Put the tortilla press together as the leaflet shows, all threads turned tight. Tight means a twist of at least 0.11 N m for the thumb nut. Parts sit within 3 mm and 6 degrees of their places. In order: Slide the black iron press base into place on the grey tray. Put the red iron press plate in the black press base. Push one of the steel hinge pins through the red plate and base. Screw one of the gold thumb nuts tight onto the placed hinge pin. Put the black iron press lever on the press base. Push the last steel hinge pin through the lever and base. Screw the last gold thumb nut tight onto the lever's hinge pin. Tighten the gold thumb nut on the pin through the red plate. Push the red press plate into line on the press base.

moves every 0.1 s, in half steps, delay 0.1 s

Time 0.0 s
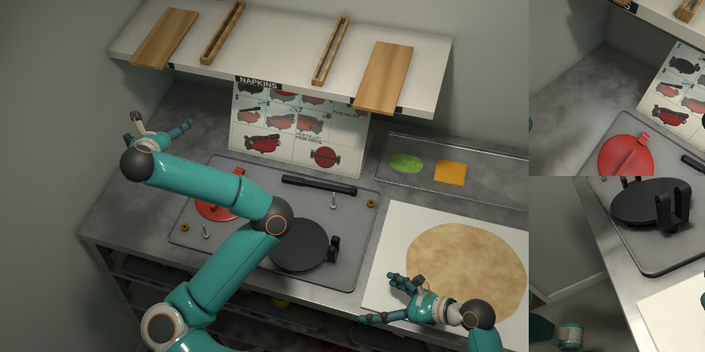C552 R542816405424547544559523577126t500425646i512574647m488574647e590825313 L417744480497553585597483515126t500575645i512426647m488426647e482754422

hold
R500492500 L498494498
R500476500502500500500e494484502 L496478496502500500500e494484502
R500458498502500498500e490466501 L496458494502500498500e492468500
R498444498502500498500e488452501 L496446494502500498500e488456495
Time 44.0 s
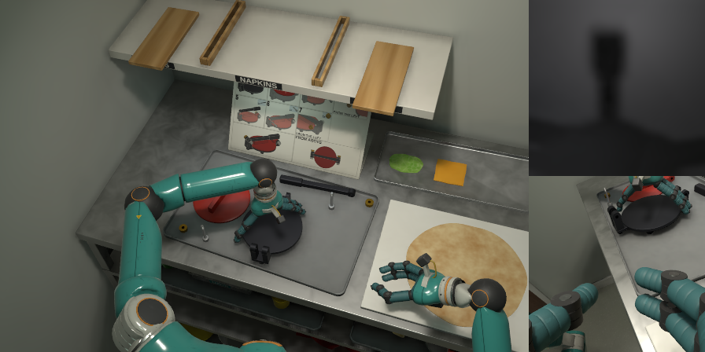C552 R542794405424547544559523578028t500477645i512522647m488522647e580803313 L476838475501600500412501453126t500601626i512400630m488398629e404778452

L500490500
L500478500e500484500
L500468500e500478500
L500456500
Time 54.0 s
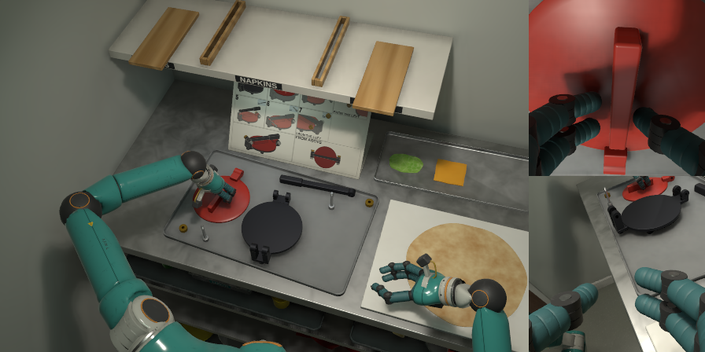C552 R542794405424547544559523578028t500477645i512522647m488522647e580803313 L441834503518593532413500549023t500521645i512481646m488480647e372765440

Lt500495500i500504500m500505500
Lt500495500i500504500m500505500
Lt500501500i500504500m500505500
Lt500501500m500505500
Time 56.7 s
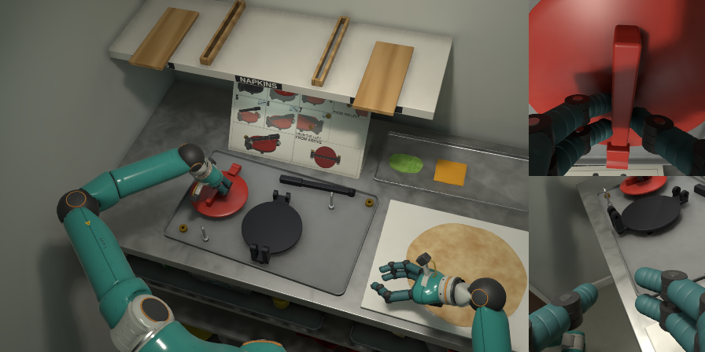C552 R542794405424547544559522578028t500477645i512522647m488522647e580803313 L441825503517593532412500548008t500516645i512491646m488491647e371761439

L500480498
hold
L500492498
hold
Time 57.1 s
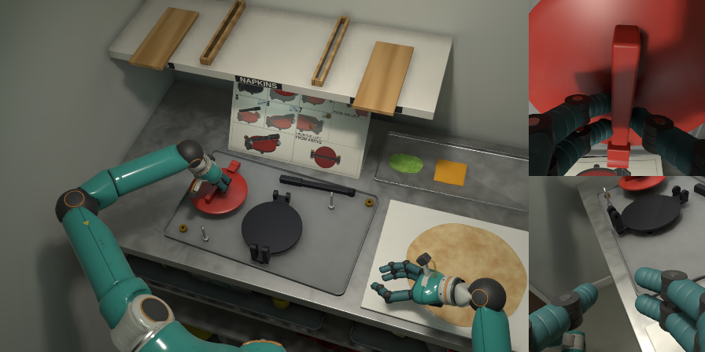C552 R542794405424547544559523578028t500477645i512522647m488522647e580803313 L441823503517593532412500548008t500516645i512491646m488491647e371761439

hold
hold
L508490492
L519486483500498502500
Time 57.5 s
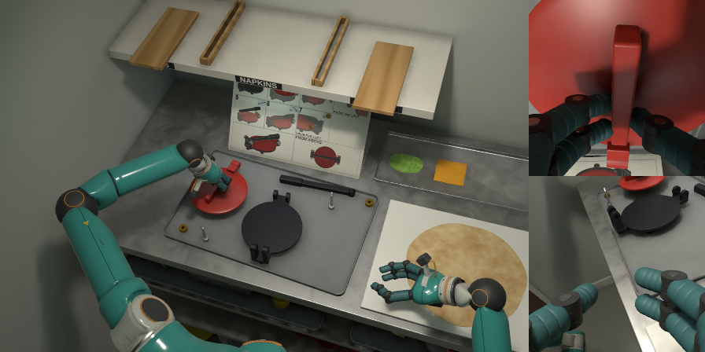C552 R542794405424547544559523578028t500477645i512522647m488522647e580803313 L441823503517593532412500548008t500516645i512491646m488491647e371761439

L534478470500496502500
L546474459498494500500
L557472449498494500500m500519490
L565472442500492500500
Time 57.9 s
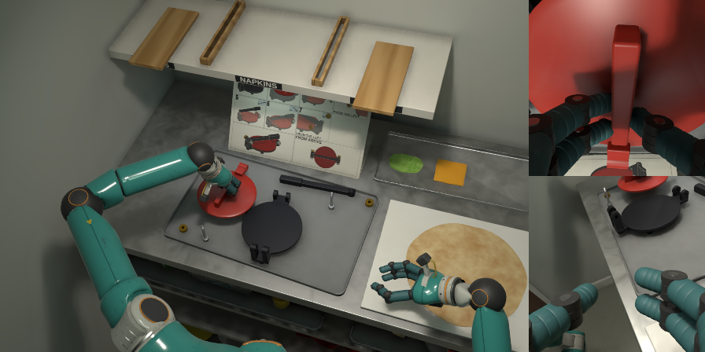C552 R542794405424547544559523578028t500477645i512522647m488522647e580803313 L451820495516594531411500545008t500516645i512491646m488491647e375762442

L569470442502490500500
L569472440502490500500e545508523
L569474440502490498500e549506523
L567478442504490496500e549508521
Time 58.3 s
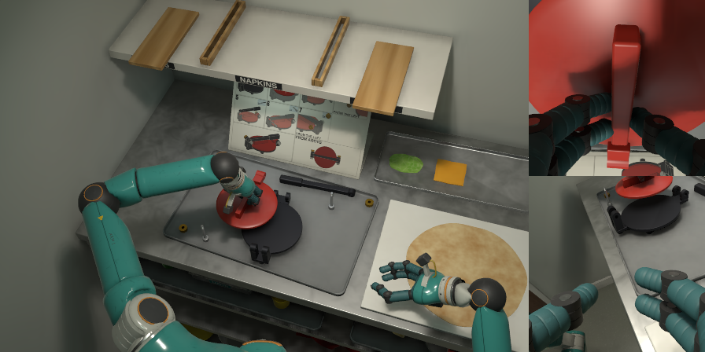C552 R542794405424547544559523578028t500477645i512522647m488522647e580803313 L466815482514593534407501538008t500516645i512491646m488491647e384765446

L559486448504492496500e543512518
L548496457504494496500e539512514
L532504468502494496500e529510510
L519510481e514510505
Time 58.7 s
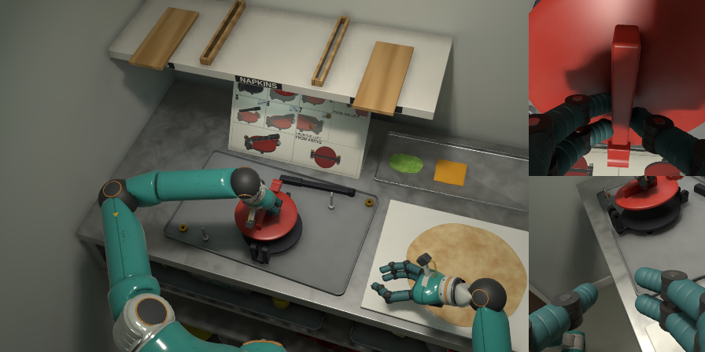C552 R542795405424547544559523578028t500477645i512522647m488522647e580803313 L477815473515592537405503532008t500516645i512491646m488491647e393768450

L508508492e506506502
L502504496e500502500
Le500502500
L498494498502500500500
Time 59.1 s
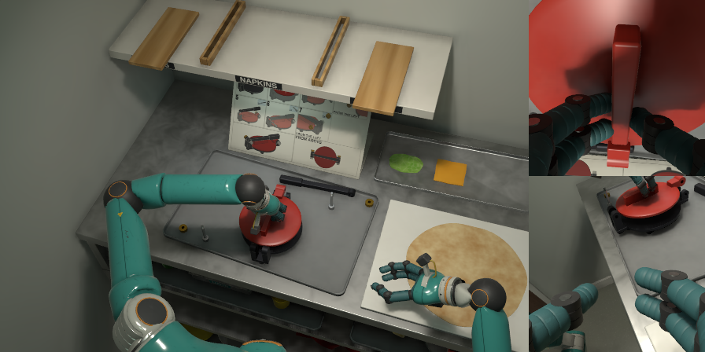C552 R542795405424547544559523578028t500477645i512522647m488522647e580803313 L478818472515592537405503532008t500516645i512491646m488491647e394769450

hold
hold
L500498498502500500500
L502502500
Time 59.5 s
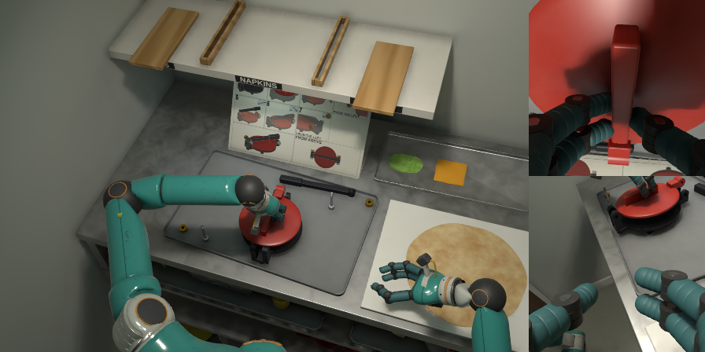C552 R542794405424547544559523578028t500477645i512522647m488522647e580803313 L478818472516591538405503532008t500516645i512491646m488491647e394769450

L500506500502500498500
L500508500504498498500
L500508498
L500508496
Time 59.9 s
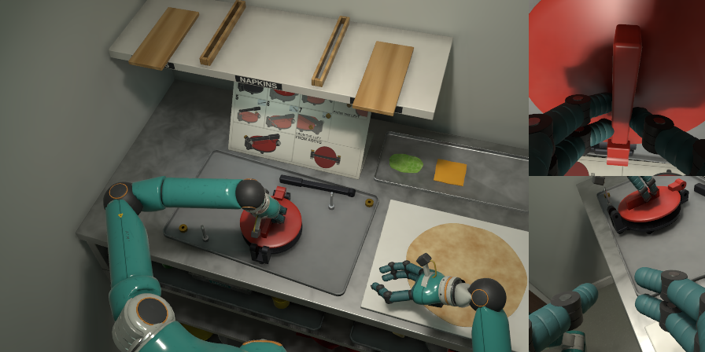C552 R542794405424547544559523578028t500477645i512522647m488522647e580803313 L479822473516590539405504531008t500516645i512491646m488491647e394771450

L500506498
L500506498
L500504496
L498502496
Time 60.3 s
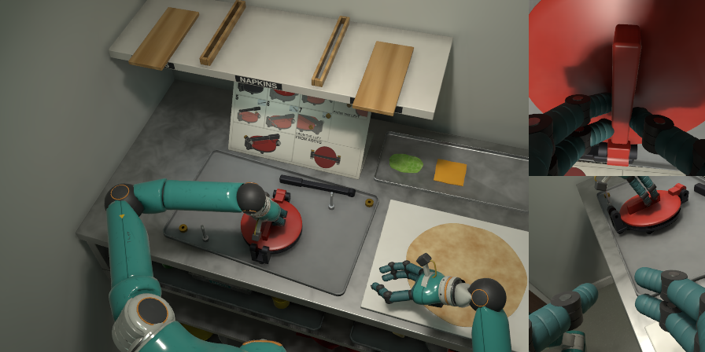C552 R542794405424547544559523578028t500477645i512522647m488522647e580803313 L479825473516590539405504531008t500516645i512491646m488491647e394773450

hold
L500492498
hold
hold
hold
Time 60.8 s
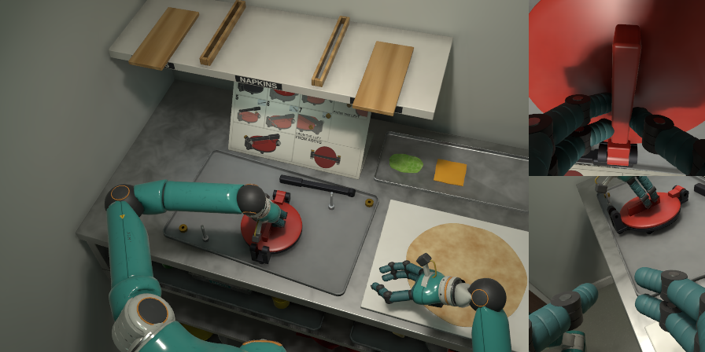C552 R542794405424547544559523578028t500477645i512522647m488522647e580803313 L479826473516590539405504531008t500516645i512491646m488491647e394773450

hold
hold
L500490496
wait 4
L500490498500500498500
L500492498
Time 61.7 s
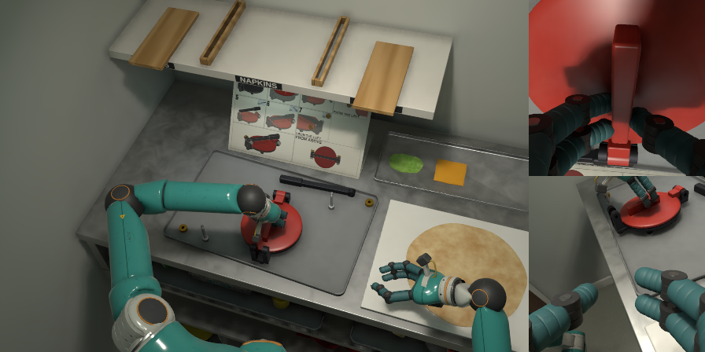C552 R542795405424547544559523578028t500477645i512522647m488522647e580803313 L479825473517590539405504531008t500516645i512491646m488491647e394773450

Lt500479491m500520489
L498496498502502500500
L500498498
hold
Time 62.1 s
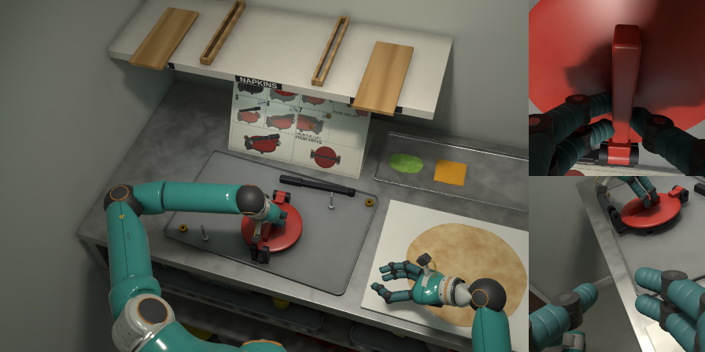C552 R542794405424547544559523578028t500477645i512522647m488522647e580803313 L479826473518590539405505532008t500517645i512491646m488492646e393773450

L500494498
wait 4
L500502498t500489496i500508497m500510496
Lt500501500i500501500m500501500
L498500498t500502500i500498500m500498500
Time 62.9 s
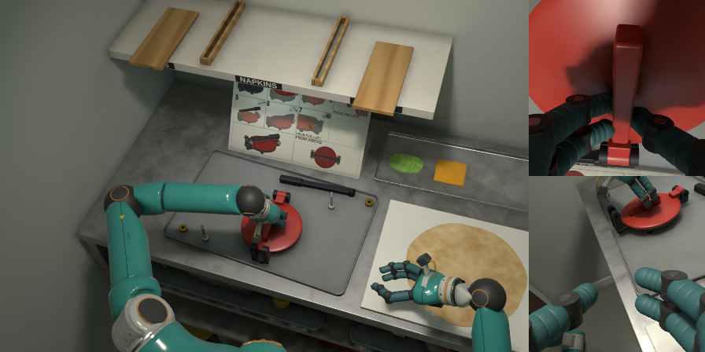C552 R542794405424547544559523578028t500477645i512522647m488522647e580803313 L479826473518590540405505532009t500517646i512491646m488491646e393773450

Lt500503500i500497500m500497500
Lt500503500i500496500m500496500
Lt500507500i500489500m500489500
Lt500505500
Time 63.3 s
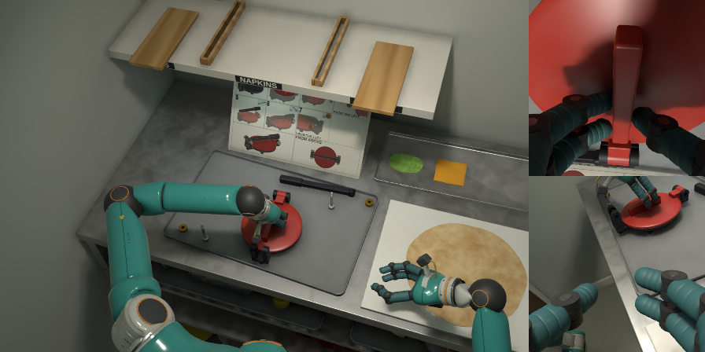C552 R542795405424547544559523578028t500477645i512522647m488522647e580803313 L479827473518590540405505532016t500521646i512488647m488488647e393773450

Lt500501500
Li500496500m500496500
hold
L500496498
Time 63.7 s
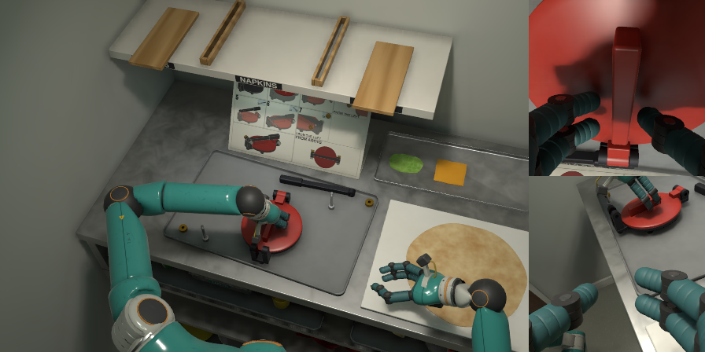C552 R542795405424547544559523578028t500477645i512522647m488522647e580803313 L479827473518590540405504532027t500523646i512479647m488479647e393773450

L500492498
L498484494
L495474488
L493462484
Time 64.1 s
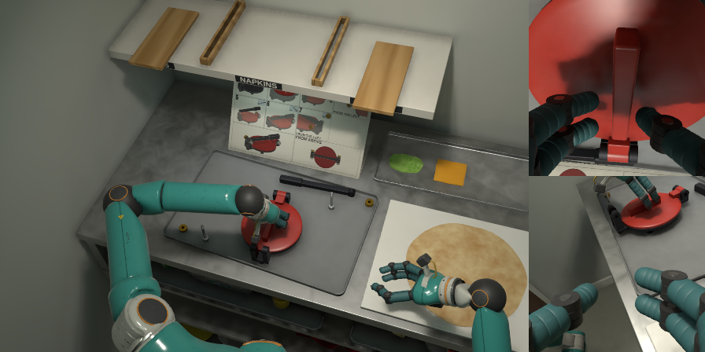C552 R542795405424547544559523578028t500477645i512522647m488522647e580803313 L478824471518590540405504532027t500523646i512478647m488478647e392772450

L491452480
L491454480
L493464484
L496478492
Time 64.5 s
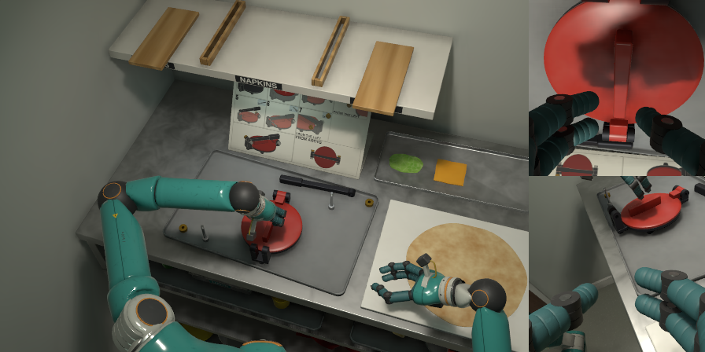C552 R542794405424547544559523578028t500477645i512522647m488522647e580803313 L476814467518590540405505532027t500523646i512478647m488478647e391767449

L498490498
hold
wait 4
L502502500
hold
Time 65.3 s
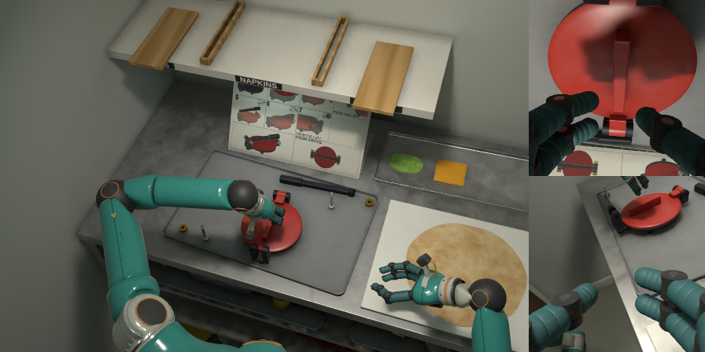C552 R542794405424547544559523578028t500477645i512522647m488522647e580803313 L476813467518590540405505532027t500523646i512478647m488478647e391767449

hold
hold
E491501
E468504
E440508
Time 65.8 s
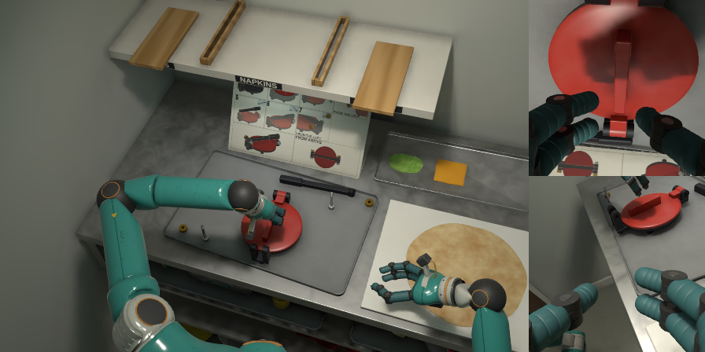C552 R542794405424547544559523578028t500477645i512522647m488522647e580803313 L476813467518590540405505532027t500523646i512478647m488478647e391767449

E423511
E426510
E450507
hold
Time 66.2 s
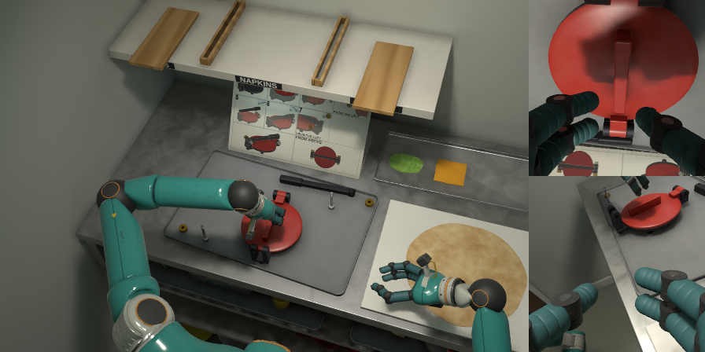C552 R542794405424547544559523578028t500477645i512522647m488522647e580803313 L476813467518590540405505532027t500523646i512478647m488478647e391767449

hold
hold
hold
hold
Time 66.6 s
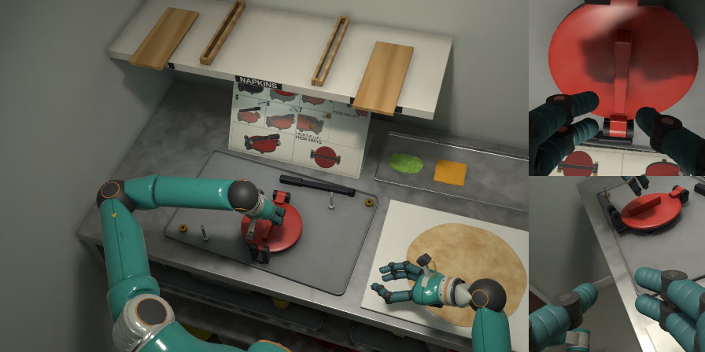C552 R542794405424547544559523578028t500477645i512522647m488522647e580803313 L476813467518590540405505532027t500523646i512478647m488478647e391767449

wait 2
B504497501
B510491502
L503500503 B518484504
B525479505
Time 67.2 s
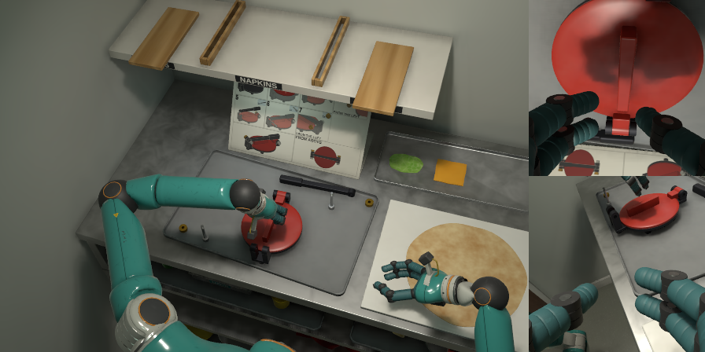C552 R546794406424547544558522578028t500477645i512522647m488522647e586803315 L480813468518590540405505531027t500523646i512478647m488478647e395767449

B530474506
B534470507
B538468508
B539467508
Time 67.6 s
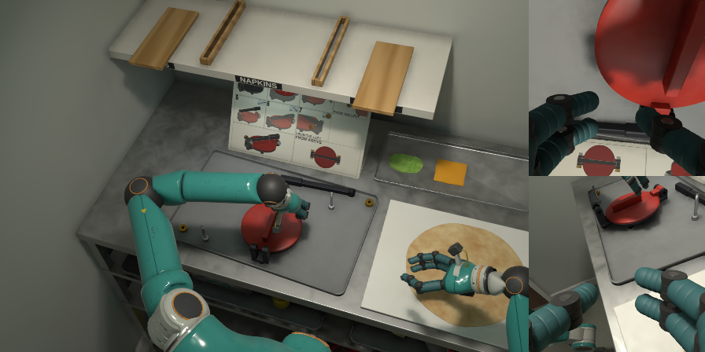C552 R564794411423547542557522579028t500477645i512522647m488522647e605803321 L497813472517590540405505529027t500523646i512478647m488478647e412767452

B539466508
B538467508
B536470507
B531473506
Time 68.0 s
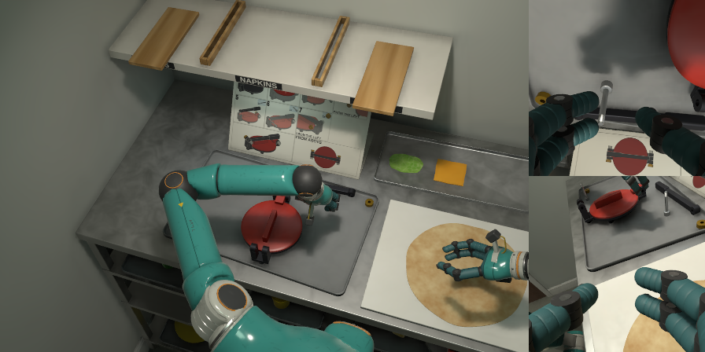C552 R585794418421547540555523581028t500477645i512522647m488522647e627803329 L516813477516590541404505527027t500523646i512478647m488478647e431767455

B526478505
B520483504
B513489503
B505495501
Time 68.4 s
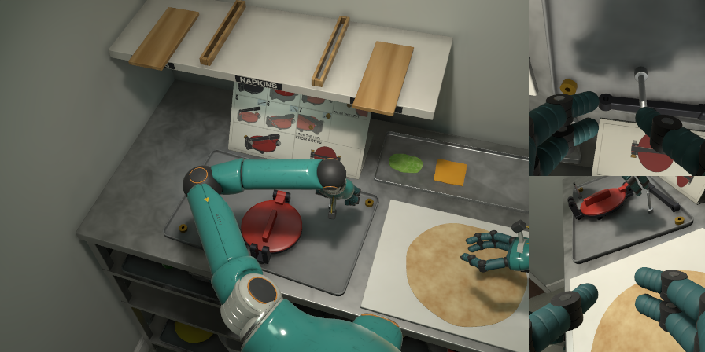C552 R596795422421547539554523581028t500477645i512522647m488522647e639803333 L526813480515590541403504526027t500523646i512478647m488478647e442767456

hold
hold
hold
hold
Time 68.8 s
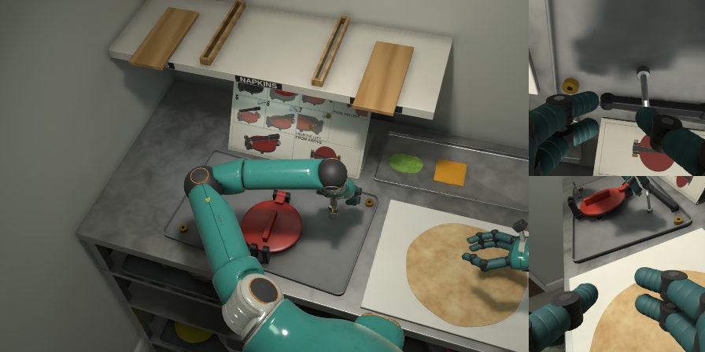C552 R595794422421547539554522581028t500477645i512522647m488522647e639803333 L525813480515590541404505526027t500523646i512478647m488478647e442767456

hold
hold
hold
Lt500501500i500498500m500498500
Lt500512503i500488503m500488503
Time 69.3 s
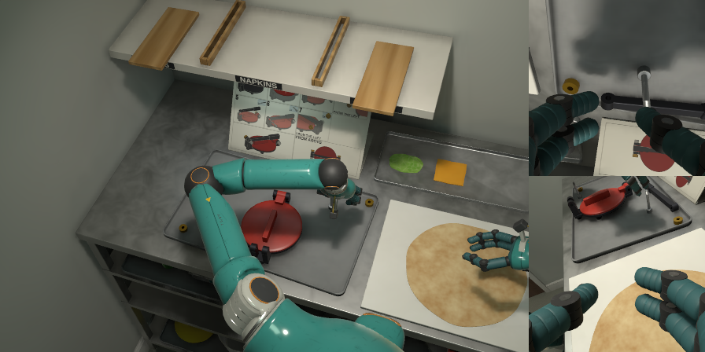C552 R595794422421547539554523581028t500477645i512522647m488522647e639803333 L526813480515590541404505526028t500523646i512478647m488478647e442767456

Lt500528504i500470504m500471504
Lt500542502i500460502m500456501
Lt500542497i500462498m500458497
Lt500526496i500475496
